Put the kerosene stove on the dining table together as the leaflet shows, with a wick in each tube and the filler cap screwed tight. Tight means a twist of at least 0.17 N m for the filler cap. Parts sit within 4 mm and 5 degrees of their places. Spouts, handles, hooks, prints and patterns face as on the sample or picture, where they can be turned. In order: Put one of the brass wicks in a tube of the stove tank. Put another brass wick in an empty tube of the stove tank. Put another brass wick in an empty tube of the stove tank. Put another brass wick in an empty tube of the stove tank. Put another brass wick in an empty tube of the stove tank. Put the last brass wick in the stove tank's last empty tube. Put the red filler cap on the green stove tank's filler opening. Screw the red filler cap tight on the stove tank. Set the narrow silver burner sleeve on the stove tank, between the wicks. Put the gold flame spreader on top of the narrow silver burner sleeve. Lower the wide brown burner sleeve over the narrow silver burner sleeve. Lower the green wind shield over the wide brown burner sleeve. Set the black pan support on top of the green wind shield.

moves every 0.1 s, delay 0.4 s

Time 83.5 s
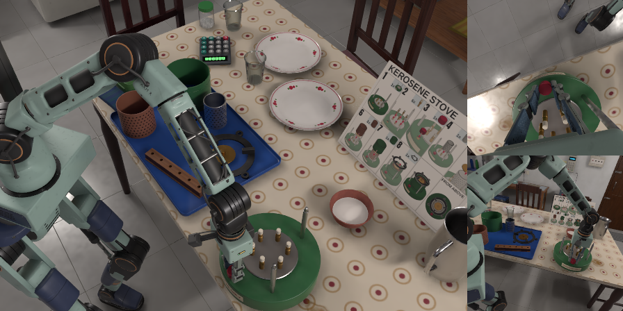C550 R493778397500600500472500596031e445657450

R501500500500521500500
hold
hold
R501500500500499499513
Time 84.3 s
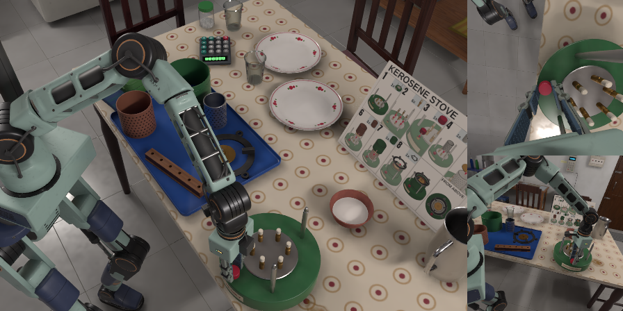C550 R493778397500600500555500583031e447662457

R499500499500478501500
R500500499500458501500
R500500500500449500500
R500500500500447500500
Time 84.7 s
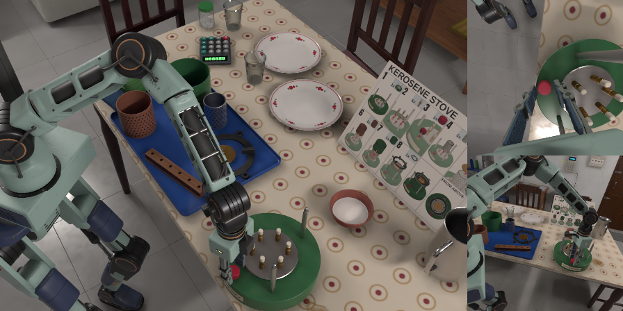C550 R493778397500600500554500584044e447662456

R500500500499447500500e495490488
R500499500499447500500
R499500501500447500500
R500500500500448500500
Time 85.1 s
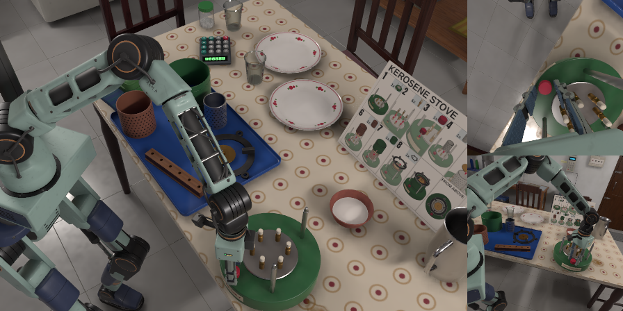C550 R493778397500600500507500600044e446659452

R500500499500447500500
R500499500500448500500
R500499500500448500500
R500500500499447501500
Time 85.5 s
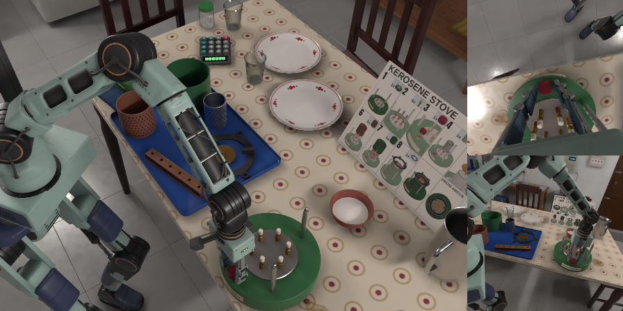C550 R493778397500600500426500567044e443653444

R500500500499447500500e496495486
R500500500500447500500
R499500500500447501500
R500500499500448500500
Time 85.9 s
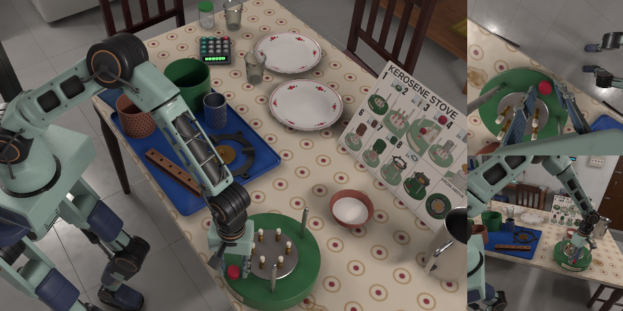C550 R493778397500600500400500505044e441650438

R501500500500447500500
R500500500500447500500
R500500500500447500500
R499500500500448500500
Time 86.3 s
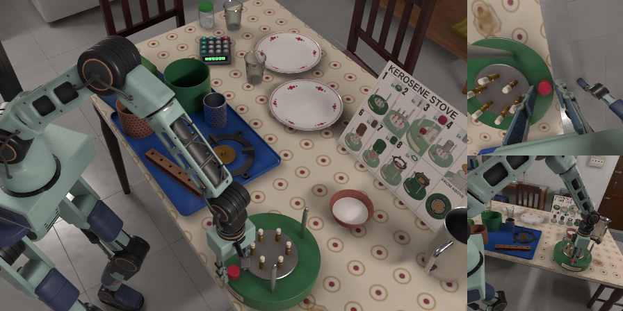C550 R493778397500600500426500432044e438648432

R500500500499447500500
R500500500499448500500
R500500500500447501500
R500500500500448501500
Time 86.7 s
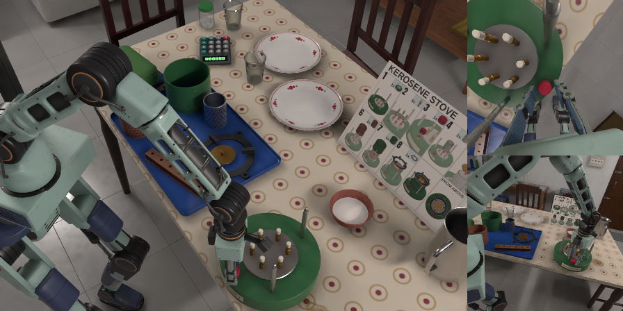C550 R493778397500600500497500400044e435647424

R500500500500447500500e494501486
R499500501500448500500
R500500501500447500500
R500501500500448500500
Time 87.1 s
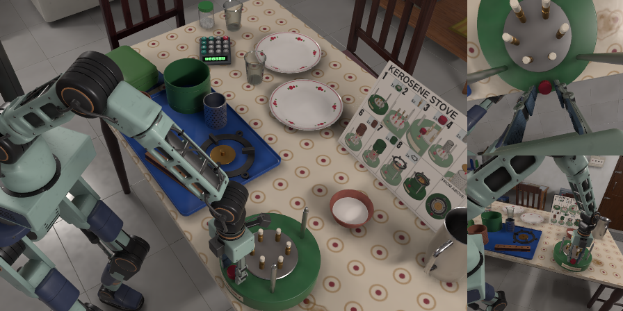C550 R493778397500600500576500435044e432647414

R499501500500448500500
R499500500500447500500
R500500500500447500500
R500500500500448500500
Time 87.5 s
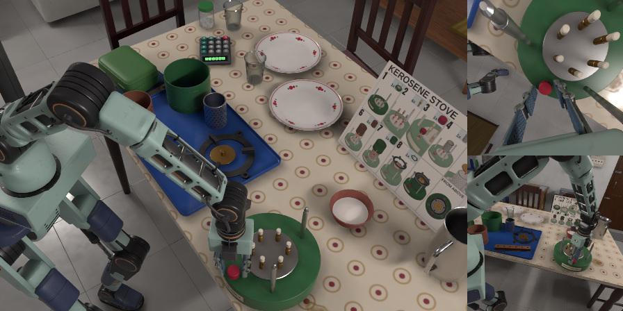C550 R493778398500600500600500499044e430647409

R500500500500448500500
R500500500500452500500
R500500500500469500500
hold
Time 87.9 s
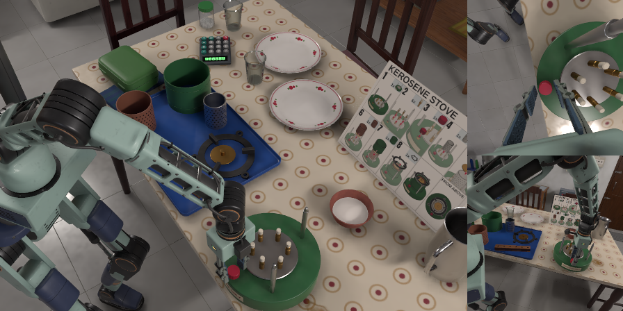C550 R493778398500600500563500577044e426650399

hold
hold
R500500500500500500478
hold
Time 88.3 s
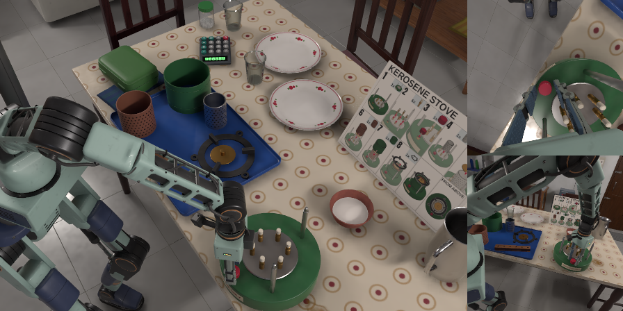C550 R493778397500600500513500599044e425652395

hold
hold
hold
hold
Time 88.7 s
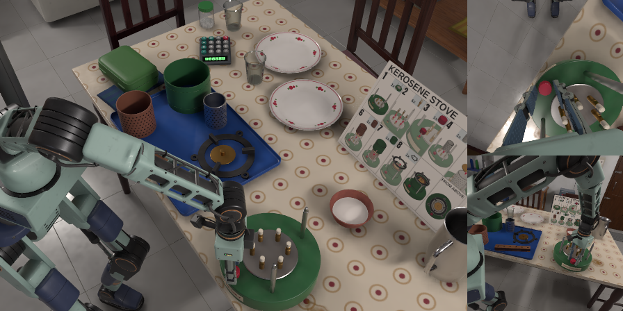C550 R493778397500600500512500599037e425652395

R500500500500504500500
R500500500500522500500
R500500500500542500500
R500500500500552500500
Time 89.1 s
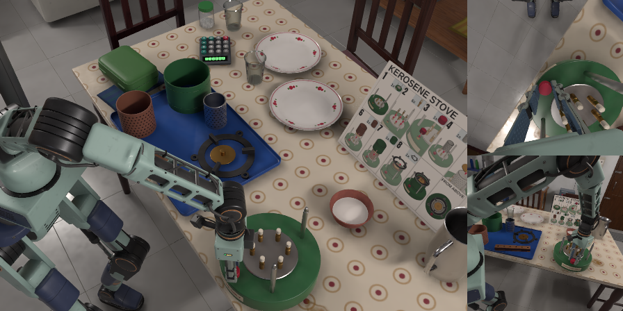C550 R493778397500600500512500599031e425652395

R500500500500553500500
R500500499500553500500
R500500499500553500500
R500500499500553500500
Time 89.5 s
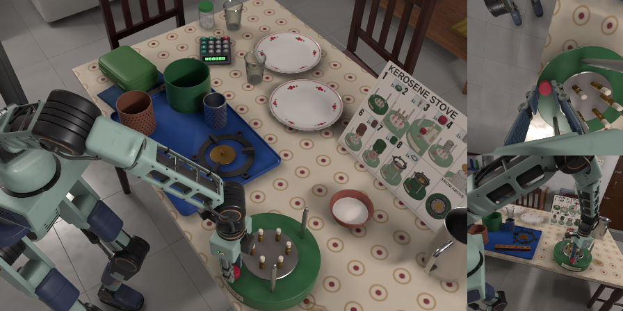C550 R493778398500600500552500585031e426651398

R500500499500552499500
R500500499500553499500
R499500499500553499500
R499500499500553500500
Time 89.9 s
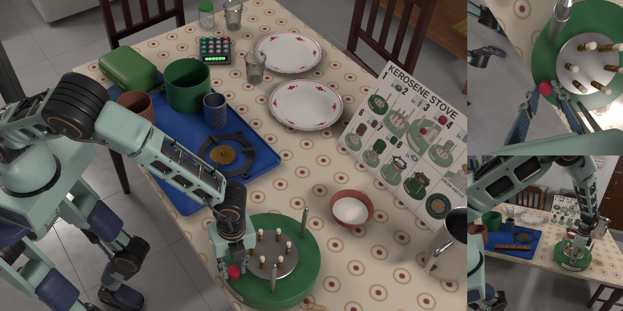C550 R493778398499600500599500513031e429648407

R499500499500554500500
R499500499500554500500
R499500499500553500500
R499500499500554500500
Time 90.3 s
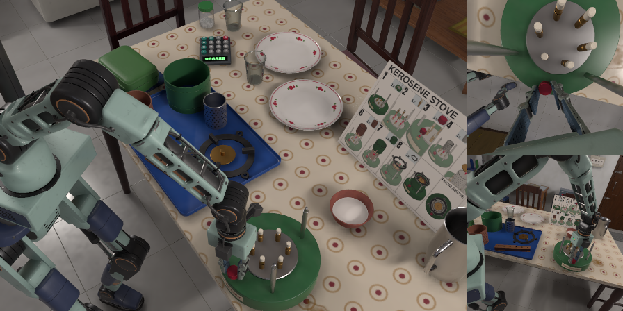C550 R493778398500600501585500447031e431647412

R499500500500554500500
R499500500500553500500
R499500500500554500500
R499500500500553500500
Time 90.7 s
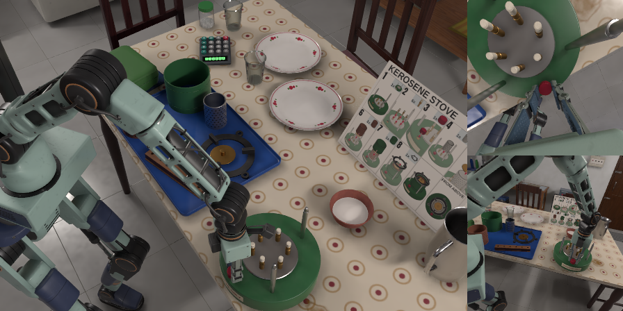C550 R493778397500600501521501402031e434647419

R499500500501552500500
R499500500501553500500
R499500501501552500500
R499501501500553500500e507506520
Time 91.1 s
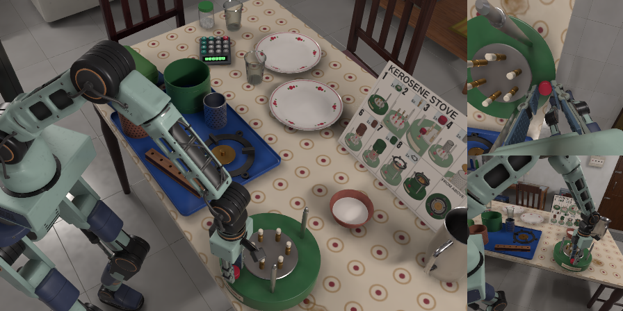C550 R493778397500600500444500417031e437647427

R500501501500553499500
R500502501500553499500
R500503501500554499500
R500504501500554499500
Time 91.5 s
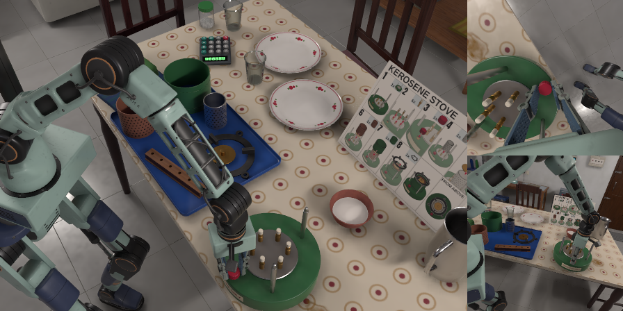C550 R493778397500600500402500482031e440649434

R501505501500554499500
R501505501500554499500
R501506501500553499500e507514518
R501506500500553499500e507515518
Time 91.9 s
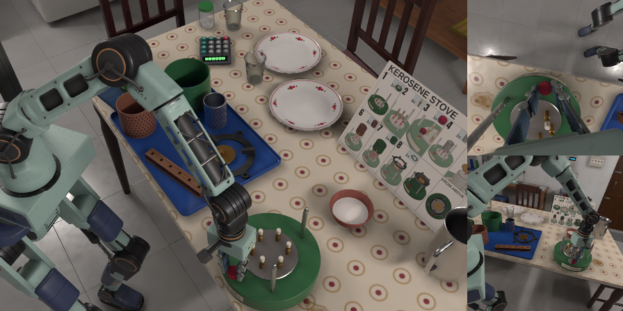C550 R493778397499600500425500566031e443653444

R501506500500551500500
R501506500500544500500
R501506500500536500500
R501506500500527500500
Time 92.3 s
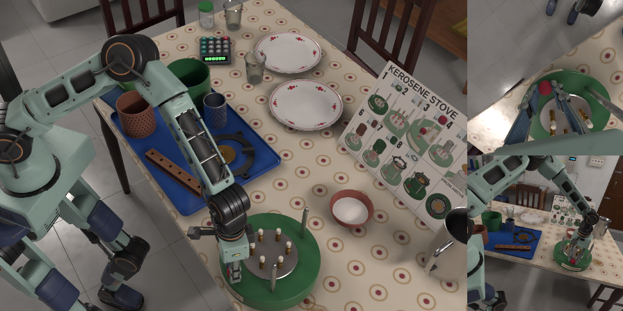C550 R493778397500600500486500599031e445657449

R501506500500517500500
R501506499500509500500
hold
hold
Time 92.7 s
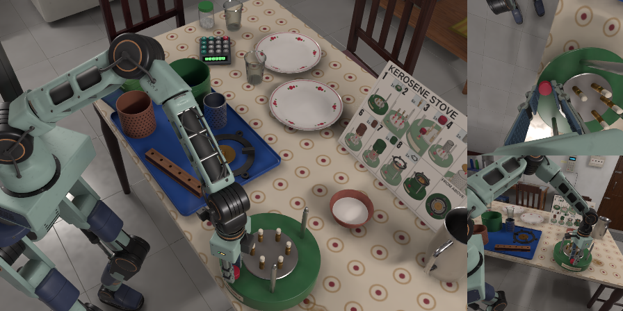C550 R493779397500600500548500588031e447661455

R501501500
hold
hold
hold
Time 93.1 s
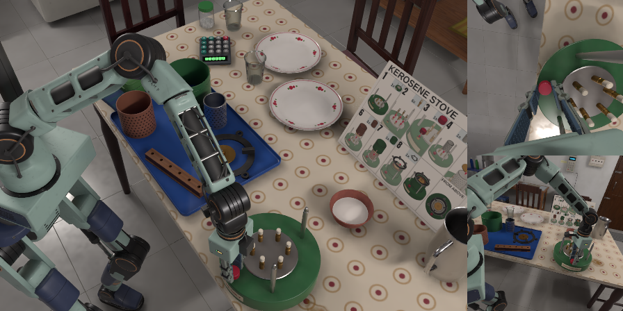C550 R493779397500600500554500584030e447662456

R500500500
hold
hold
hold
R500500500500500500514
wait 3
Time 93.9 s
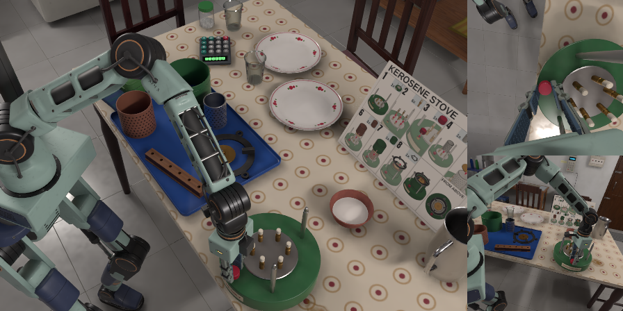C550 R493779397500600500554500584030e447662456

hold
R500495500
R500485500
R500470500
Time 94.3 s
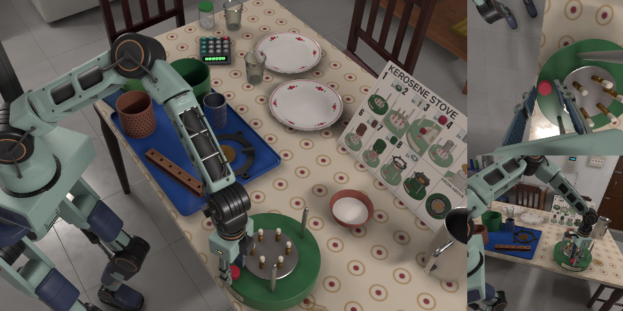C550 R493779397500600500554500584045e447662456

R500455500
R500452500500499500500
R500459500500498500500
R499467502501494501500
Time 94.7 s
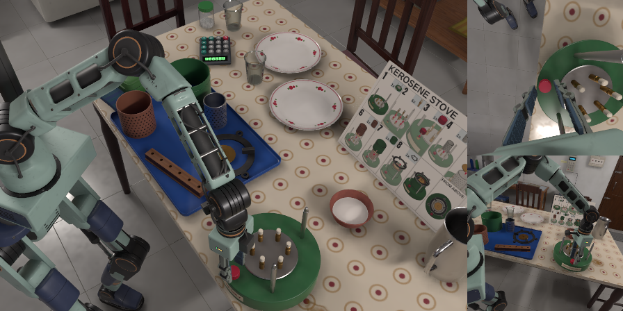C550 R493774397500600500554500584045e446660456

R499472506501487501500
R499477513500483500500
R498478521500481500500
R497482528500481500500e483486514
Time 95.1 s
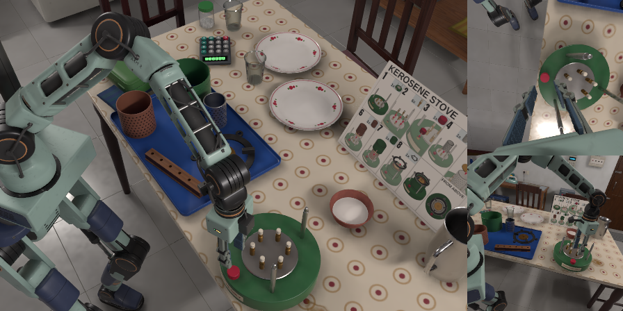C550 R493755397500600500552500585045e440651458

R496485534500481501500
R496488540500481501500
R495490545500480500540
R495493550500481500540
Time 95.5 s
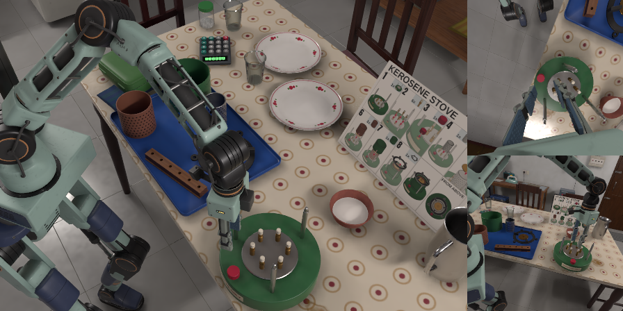C550 R492745404500600500529500596045e433644459

R495496553500481501540
R495498556500482501540
R494500556500482500531
R494502556501483500500
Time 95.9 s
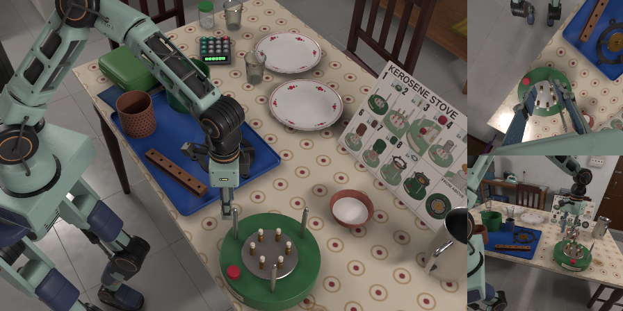C550 R490740422501600500500500600046e424637467

R494504557501483500500
R494505555500484500500
R494506555500484501500
R494507556501484501500
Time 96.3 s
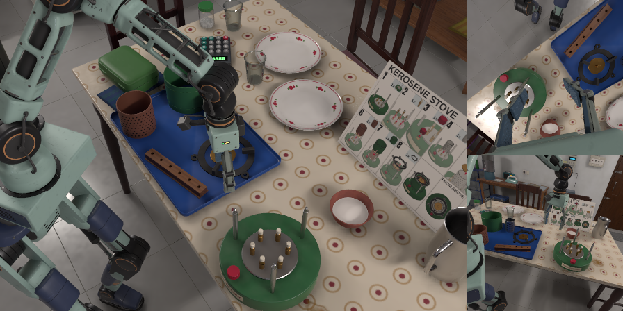C550 R487739449500600500470500595093e412632475

R495509555501484500500
R495509555501484500500e493507519
R494509555500484500500
R494511556500484500500
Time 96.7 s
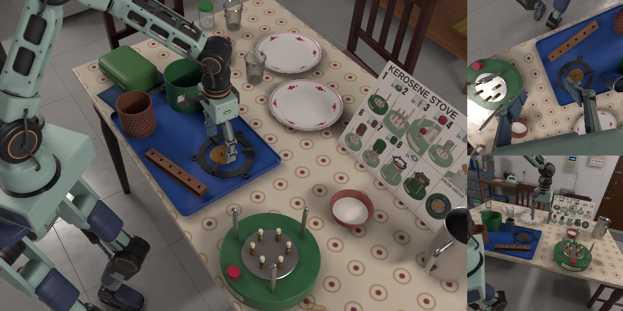C550 R485742470500600499450500587093e407632480

R494512554501484500500
R495513555501483500500
R495514554501482500500
R494515552501481500500
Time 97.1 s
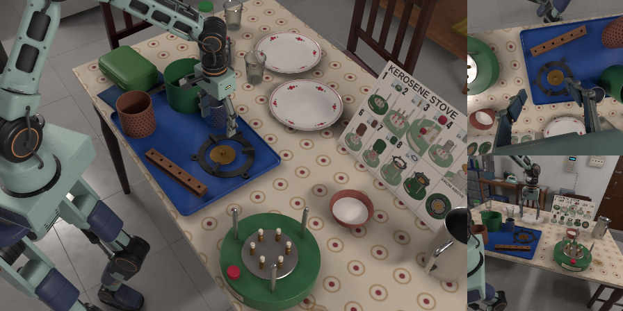C550 R482746497500600499429501570093e404636490

R495516549501481499500
R496516544501481499500
R496516540501481500500
R497516534500481500500
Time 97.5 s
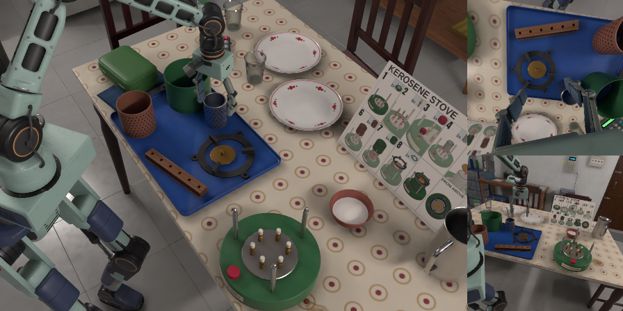C550 R479752520499600499412500548093e405642498

R497516528500481500500
R497514519501482500500
R499513511501483499500
R500512506501487499500
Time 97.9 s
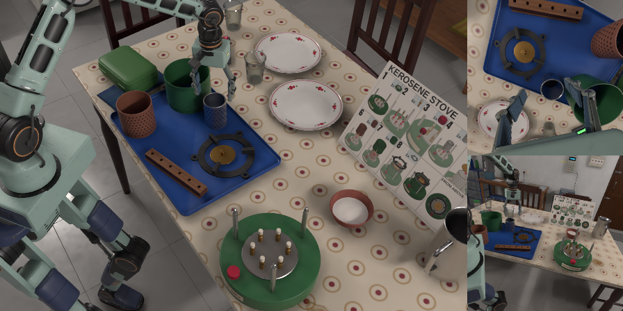C550 R477759538500600499402500521093e407650504

R499513503501493500500
R500510500
R501505500500500500500
R500501500
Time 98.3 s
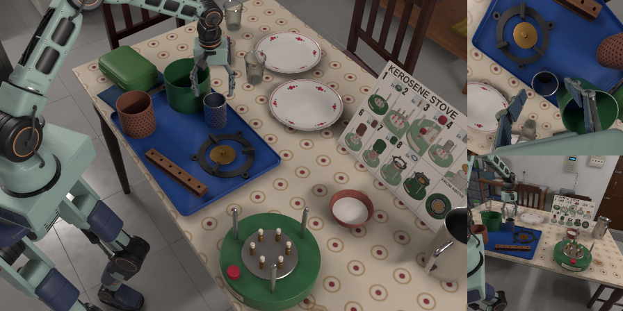C550 R477765543500600500400500499093e408653505

hold
hold
R501506500
R501516500
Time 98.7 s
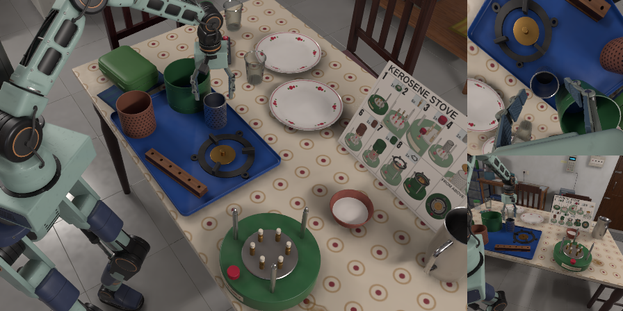C550 R477768544500600500400500495093e410655506

R501521499
R501518499
R500510500
hold
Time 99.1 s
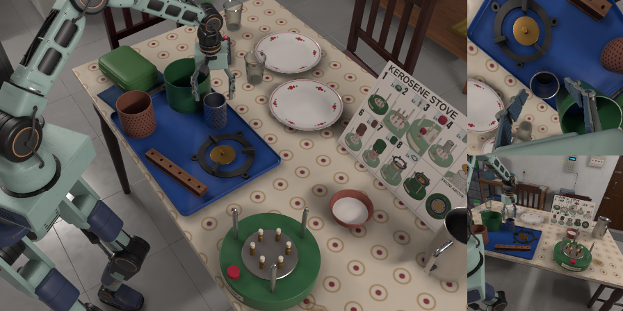C550 R477770544500600500400500495093e410655506

hold
R500500500500500500473
hold
hold
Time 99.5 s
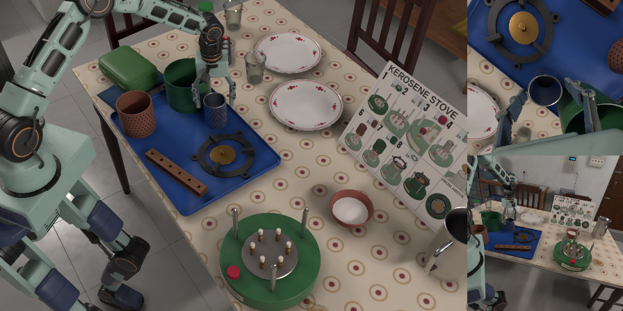C550 R477776543500600500400500495093e412659508

hold
hold
hold
R500497500500500500492
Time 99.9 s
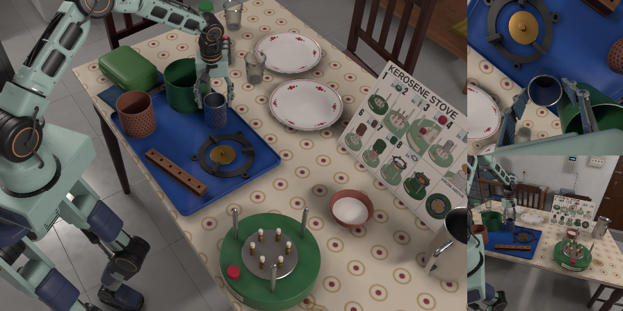C550 R477776543500600500400500495074e412659508

R500487499500499500500
R502476495500497500500
R505468482500493500500e495480487
R509466468500490500500
R512470458500490500500
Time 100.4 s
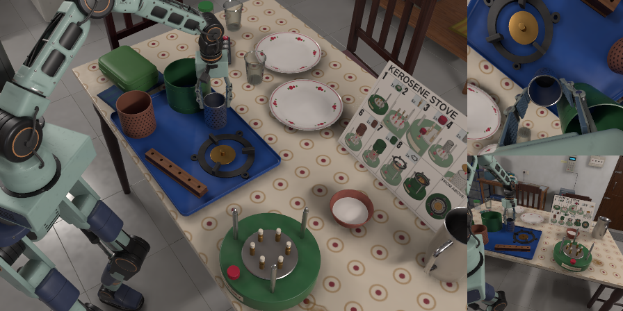C550 R477776543500600500400500495071e412659508

R514475452500491500500
R515479449499492501500
R515481449499493500500
R515484449499494500500
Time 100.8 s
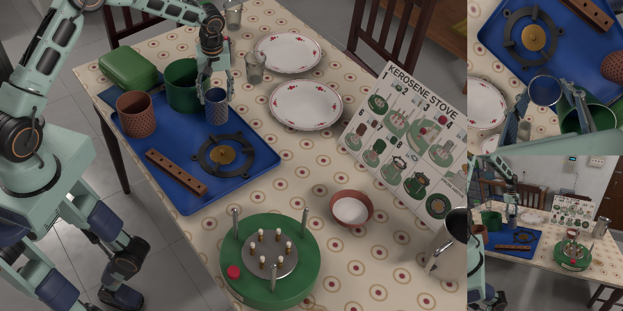C550 R480762534500600500401500483071e410648499

R514485449499494500500
R515486447500494500500
R515487447500494500500
R515487448499495500500
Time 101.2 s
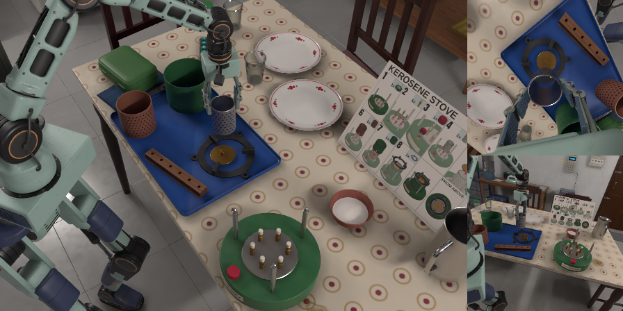C550 R486754513500600501404500472071e413640488

R515488448499495500500
R515489449500495500500
R515490447499494500500
R516491447499494500500e512501482
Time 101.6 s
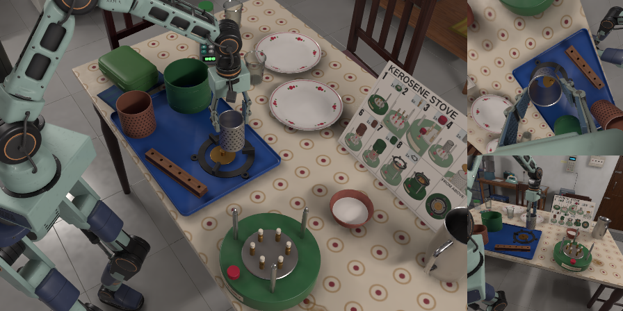C550 R493748490500600501407500463071e416636477

R516492447499494500500e513503482
R515494448500495500500e513504480
R515493446500495499500
R515494446499494499500
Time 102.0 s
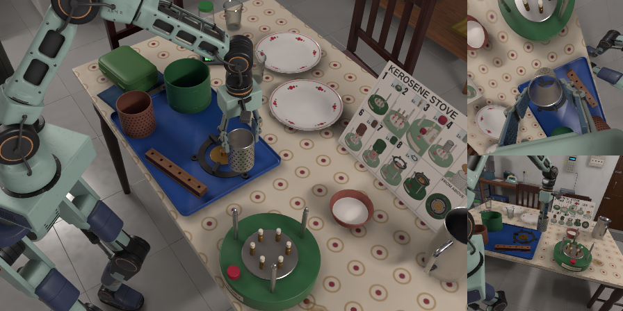C550 R499744470500600500410500457071e420635469

R515496447499493500500
R516498447499493500500
R516500447500492500500
R515505449500490499500
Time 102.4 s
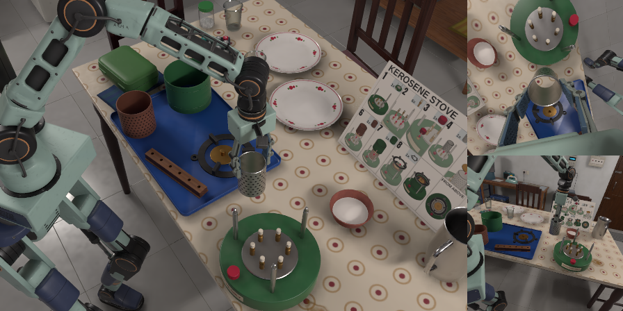C550 R506741447500600501414500449071e426637460

R513510455499489499500
R508514472499491499500
R503514489499494500500
R501508498
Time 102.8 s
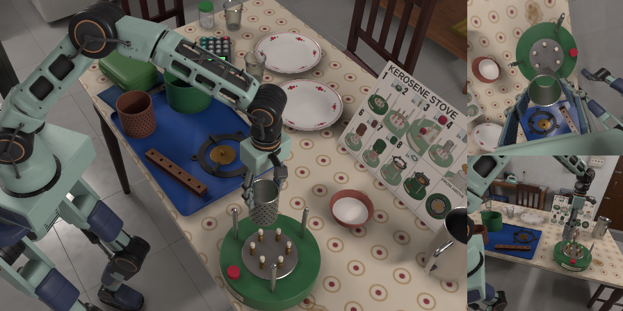C550 R512740424499600500420500440071e433642449

R500502500
hold
hold
R499505501501500500500
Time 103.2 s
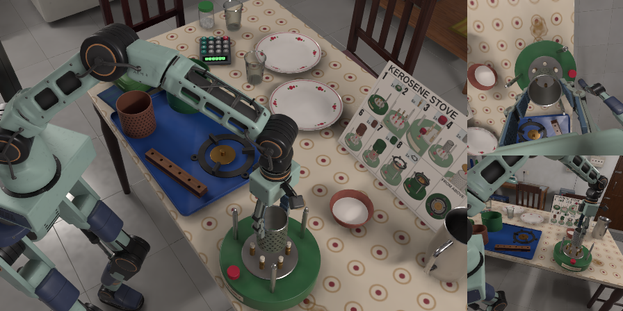C550 R516745411500600500429500430071e439648441

R499512501502500500500
R499517501
R500519500
R499522500
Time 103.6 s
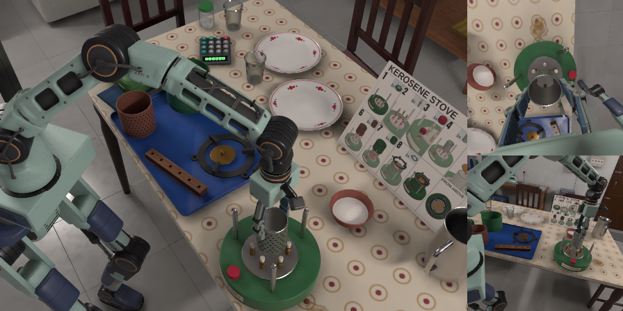C550 R516746411500600500429500429071e439648441

R500523500
R500517500
R500511500
R500505500
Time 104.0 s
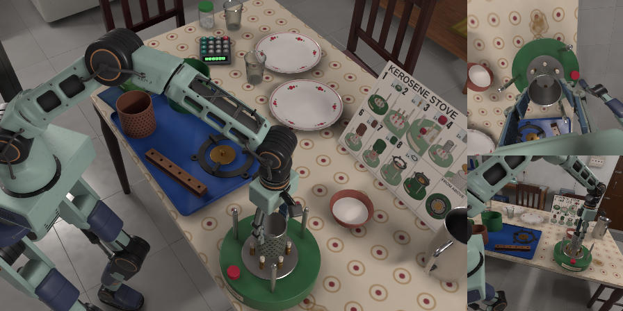C550 R516754411500600501429501429071e441651440

hold
hold
R500501500500500500515
hold
